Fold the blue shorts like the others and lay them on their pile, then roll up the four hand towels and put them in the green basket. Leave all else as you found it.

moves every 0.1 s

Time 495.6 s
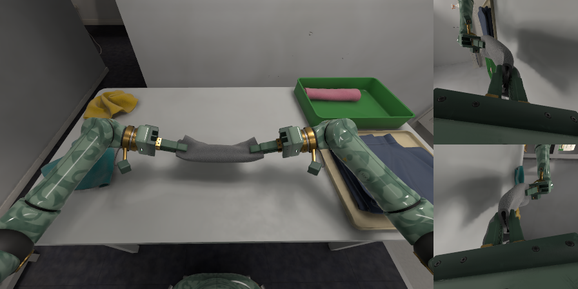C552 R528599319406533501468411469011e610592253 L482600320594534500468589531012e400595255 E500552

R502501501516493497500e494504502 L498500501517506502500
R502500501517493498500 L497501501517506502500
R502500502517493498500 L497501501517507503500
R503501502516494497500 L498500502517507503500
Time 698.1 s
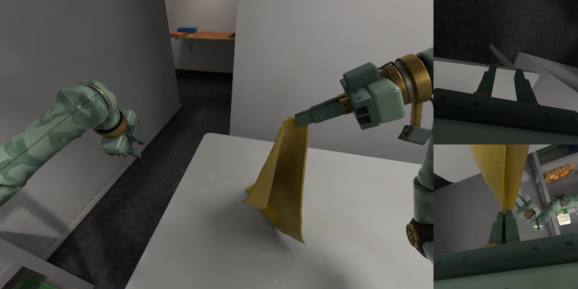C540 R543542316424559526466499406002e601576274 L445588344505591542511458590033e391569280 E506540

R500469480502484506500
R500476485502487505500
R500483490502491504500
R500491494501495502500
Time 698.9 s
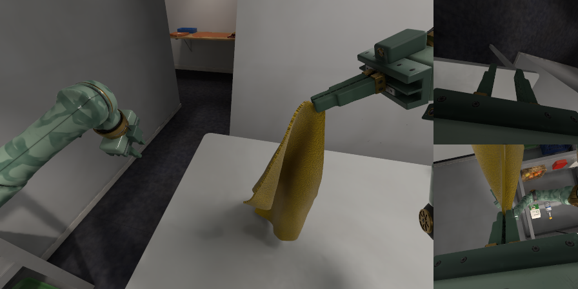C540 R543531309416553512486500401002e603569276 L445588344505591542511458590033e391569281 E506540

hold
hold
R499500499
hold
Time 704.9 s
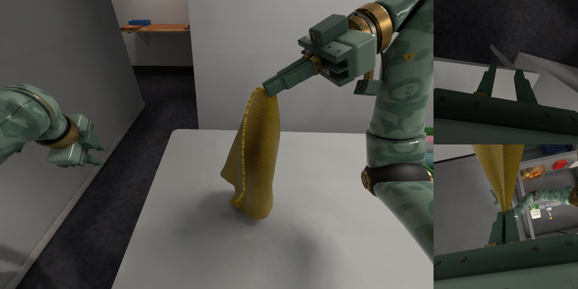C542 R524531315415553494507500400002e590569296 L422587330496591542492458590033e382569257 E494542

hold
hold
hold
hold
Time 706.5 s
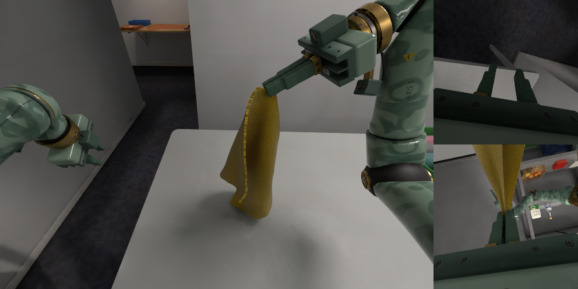C542 R524531315415553494507500400002e590569296 L422587330496591542492458590033e382569257 E494542

hold
hold
hold
hold
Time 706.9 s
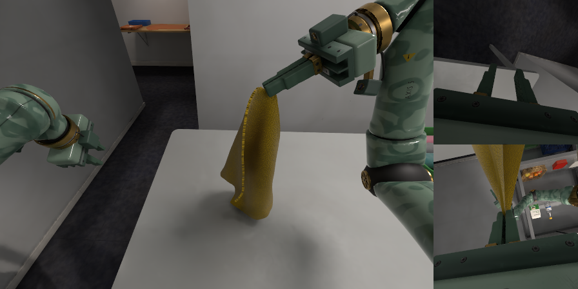C542 R524531315415553494507500400002e590569296 L422587330496591542492458590033e382569257 E494542

hold
hold
hold
R501499502500501500500 L507498498501499497500
R501498504500503500500 L516497496501497493503
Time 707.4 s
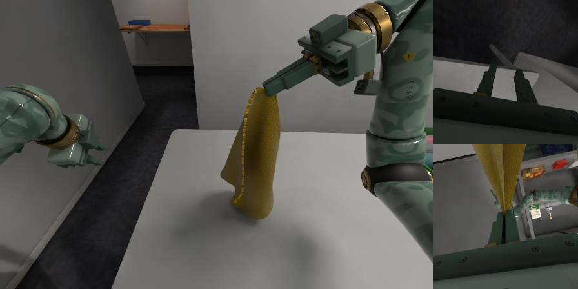C542 R524531316415553495506500400002e590569296 L423587330497591542491458590033e382569257 E494542

R502497507500505500500 L525496493502496489500
R503497509500507500500 L532494491503495485500
R503497510500508500500 L534493491503494484500
R502496509501508500500 L535494491502494484500
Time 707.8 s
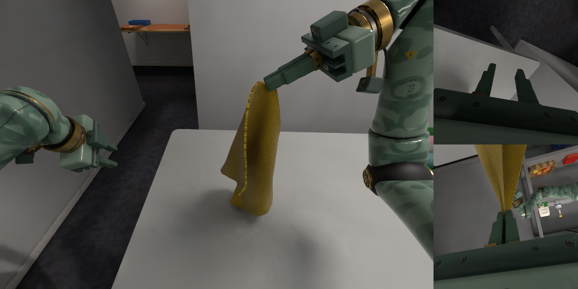C542 R525530320415553502497500400002e590568296 L435585327511588546475458587036e383570257 E494542

R502496509501508500500e497500502 L535494492502494484500e507511502
R502497510500508500500 L535493492503494484503e508513502
R502497510500508500500 L534493491503494484500e508513501
R503496510500508500500 L534492491503495484500e509513501
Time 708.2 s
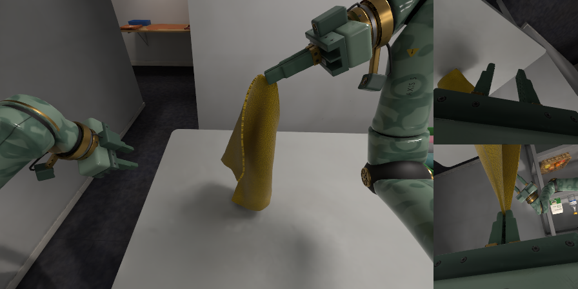C542 R526529324416553512485500401002e589567297 L450582323527582551458463583039e386575258 E494542

R503496509500508500500 L534493491503495484500e510515502
R502497510500508500500 L534493492503494484503e512516502
R502497510501508500500 L534492492502494484500e514517503
R503496510501508500500 L534491492503494484500
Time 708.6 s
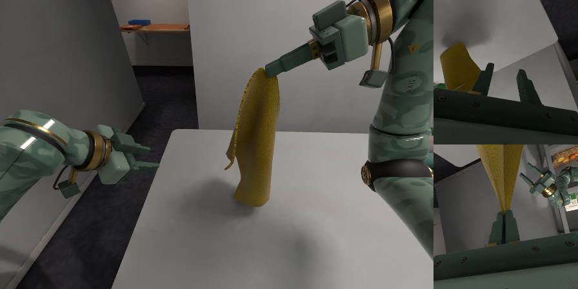C542 R527527328418553522474500403002e589567297 L465579319540572556443472577042e391581259 E494542

R503497509500508500500 L534492491503494484500
R503497510500508500500 L533492491503494484503
R503497510500508500500 L533492492503494484500
R503496510500508500500 L533492491503495484500e528525499
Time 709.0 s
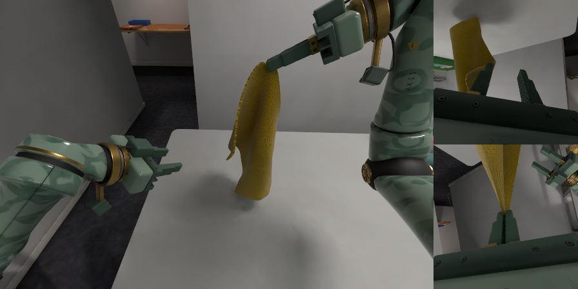C542 R529526333421553531463500407002e589566297 L479576316550559563431484570045e400589260 E494542

R503496510500508500500 L533492491503495484500
R503497509501508500500 L531492492503494485500
R502497507501506500500 L525494493502495488500
R501498504500504500500 L517495495502497491500
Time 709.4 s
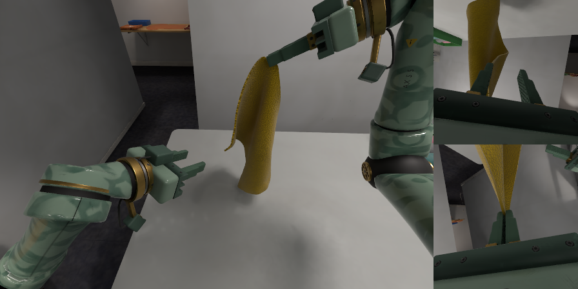C542 R530525337425552539454500411002e589564298 L492573313556545569423497564045e412599259 E494542

R500499502500503500500 L509497497
hold
L500500499500500500500
hold
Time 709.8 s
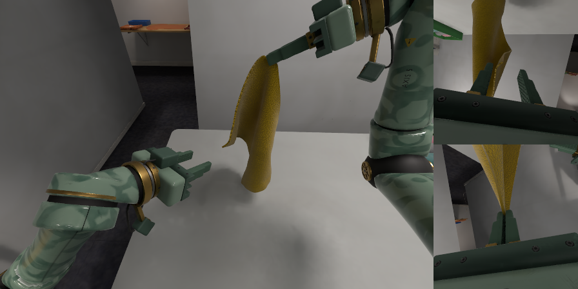C542 R530525338426553541452500413002e589564298 L494572312557542570422500563045e415601258 E494542

hold
L500499500
hold
hold
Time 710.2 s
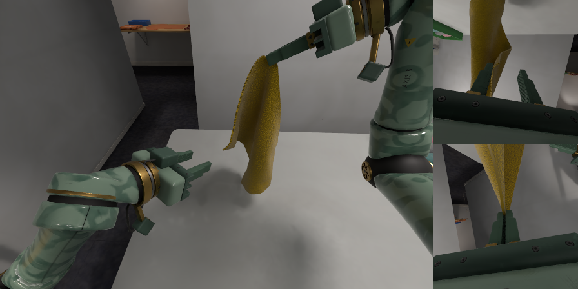C542 R530525338426553541452500413002e589564298 L494572312557543570422500563045e415601258 E494542

hold
hold
hold
hold
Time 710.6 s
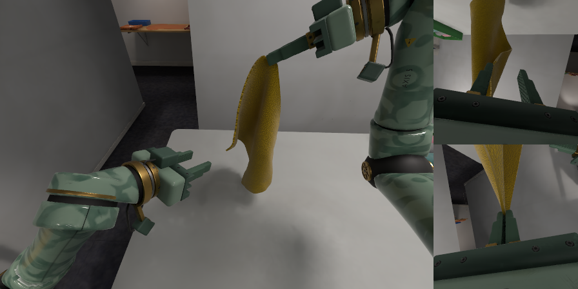C542 R530525338426553541452500413002e589564298 L494572312557543570422500563045e415601258 E494542

hold
hold
hold
hold
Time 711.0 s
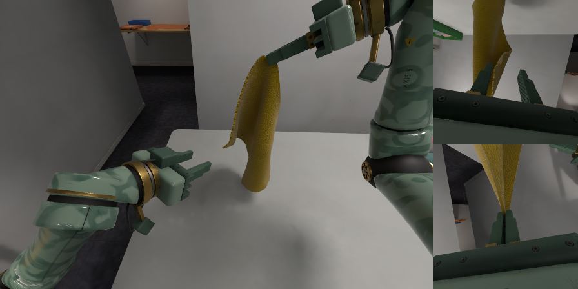C542 R530525338426553541452500413002e589564298 L494572312557543570422500563045e415601258 E494542

hold
hold
hold
hold
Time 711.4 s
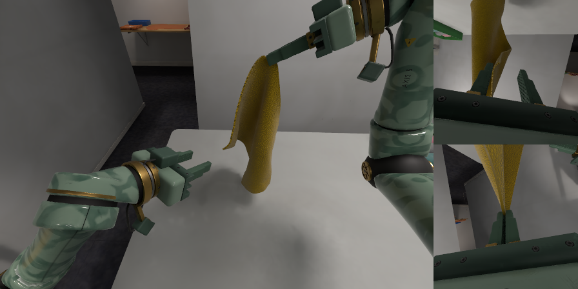C542 R530525338426553541452500413002e589564298 L494572312557543570422500563045e415601258 E494542

hold
hold
hold
hold
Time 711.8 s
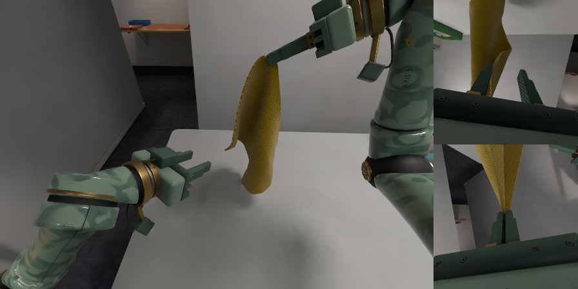C542 R530525338426553541452500413002e589564298 L494572312557543570422500563045e415601258 E494542

hold
hold
hold
hold
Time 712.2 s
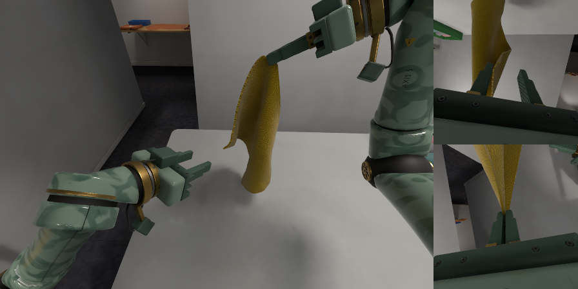C542 R530525338426553541452500413002e589564298 L494572312557543570422500563045e415601258 E494542

hold
hold
hold
hold
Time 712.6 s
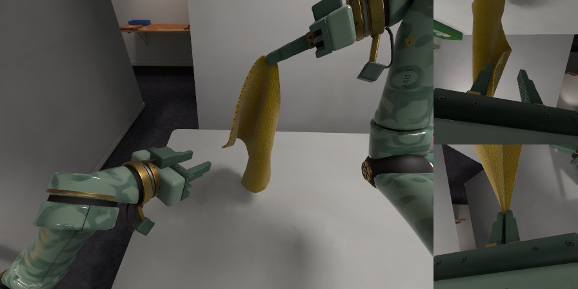C542 R530525338426553541452500413002e589564298 L494572312557543570422500563045e415601258 E494542

hold
hold
hold
hold
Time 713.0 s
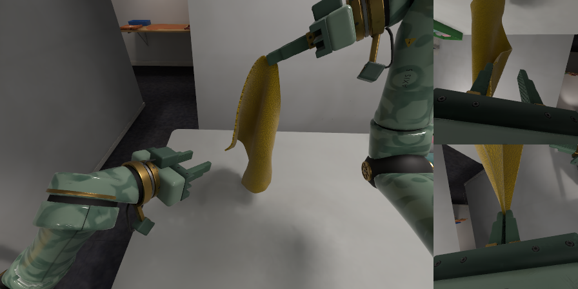C542 R530525338426553541452500413002e589564298 L494572312557543570422500563045e415601258 E494542

hold
hold
hold
hold
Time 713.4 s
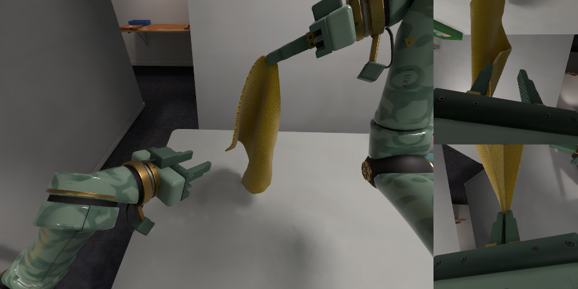C542 R530525338426553541452500413002e589564298 L494572312557543570422500563045e415601258 E494542

hold
hold
hold
hold
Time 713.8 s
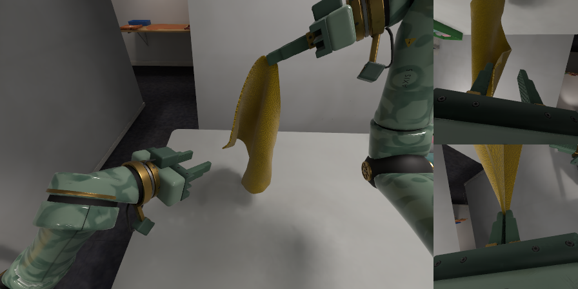C542 R530525338426553541452500413002e589564298 L494572312557543570422500563045e415601258 E494542

hold
hold
hold
hold
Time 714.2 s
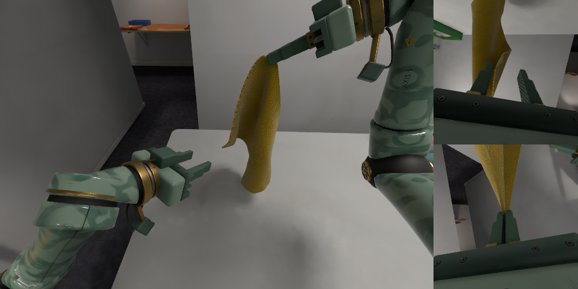C542 R530525338426553541452500413002e589564298 L494572312557543570422500563045e415601258 E494542

hold
hold
hold
hold
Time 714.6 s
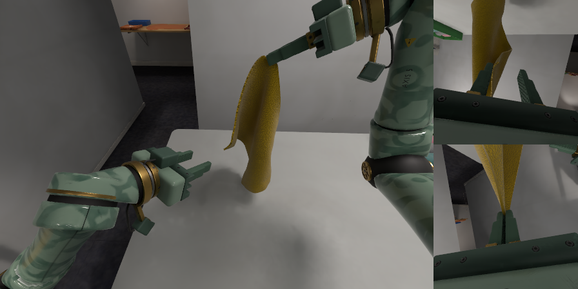C542 R530525338426553541452500413002e589564298 L494572312557543570422500563045e415601258 E494542

hold
hold
hold
hold
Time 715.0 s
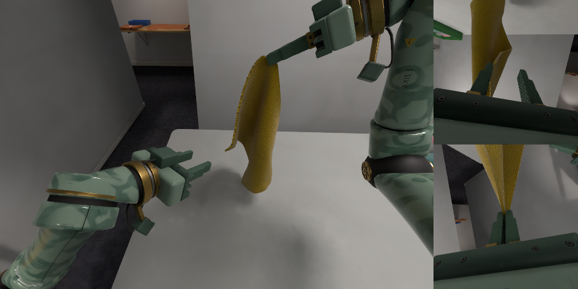C542 R530525338426553541452500413002e589564298 L494572312557543570422500563045e415601258 E494542

hold
hold
hold
hold
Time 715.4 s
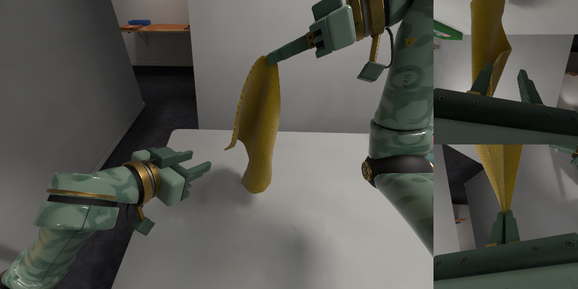C542 R530525338426553541452500413002e589564298 L494572312557543570422500563045e415601258 E494542

hold
hold
hold
hold
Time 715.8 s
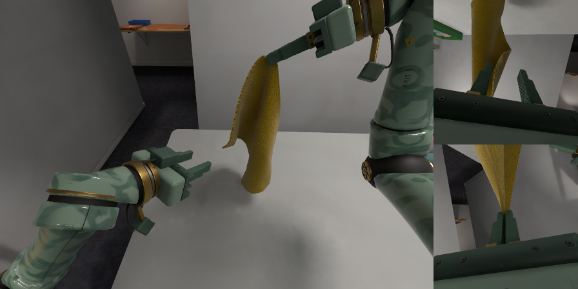C542 R530525338426553541452500413002e589564298 L494572312557543570422500563045e415601258 E494542

hold
hold
L505499502500499500500
L511499506500498500503
L518499510499497500500
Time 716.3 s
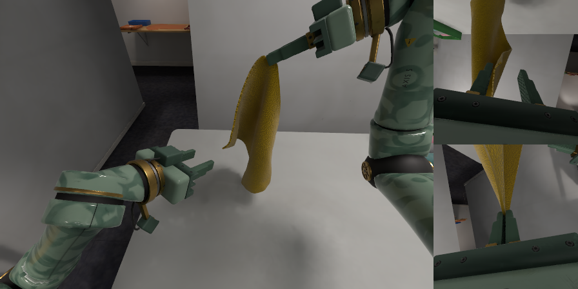C542 R530525338426553541452500413002e589564298 L497572313556543571422500562048e418601260 E494542

L522499513499496501500
L522499515499496501500
L519499517499496501500
L517501518499496501500
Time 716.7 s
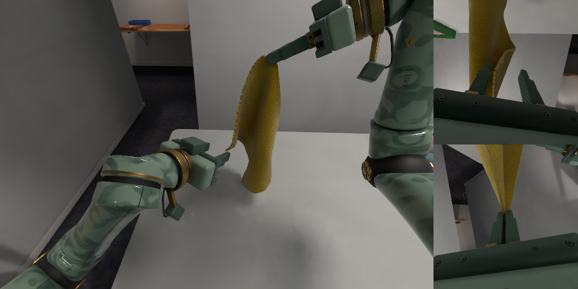C542 R530525338426553541452500413002e589564298 L505572320551545573418500557048e429600266 E494542

L516503519499496501500
L515506520499497500500
L512509520499498500500
L509509516
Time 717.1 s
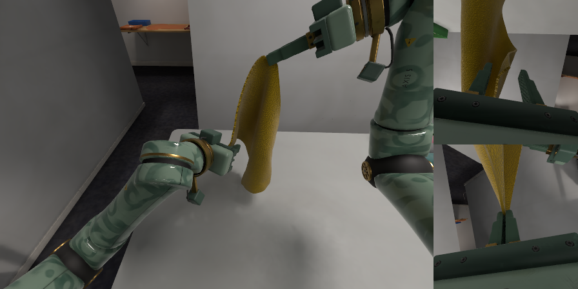C542 R530525338426553541452500413002e589564298 L512574329547547575415500553048e436598269 E494542

L506507511500499500500
L502504505
L500501501
hold
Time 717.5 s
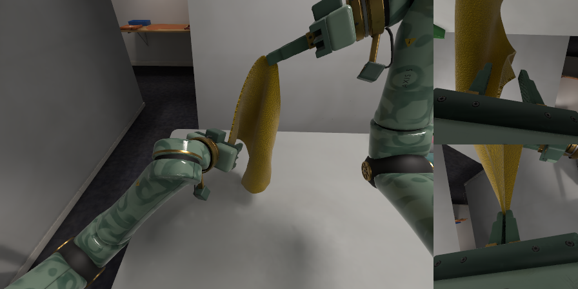C542 R530525338426553541452500413002e589564298 L514576332547547575415500553048e437598270 E494542

hold
hold
hold
hold
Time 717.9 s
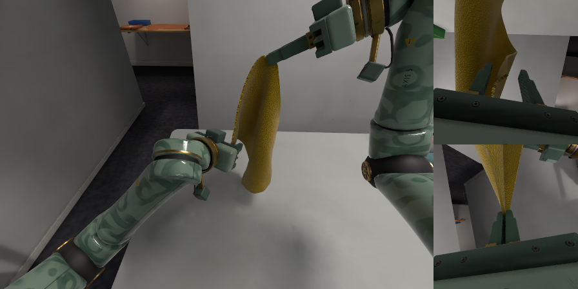C542 R530525338426553541452500412002e589564298 L514577332547547575415500553048e437598270 E494542

hold
hold
L500499500500500500485
hold
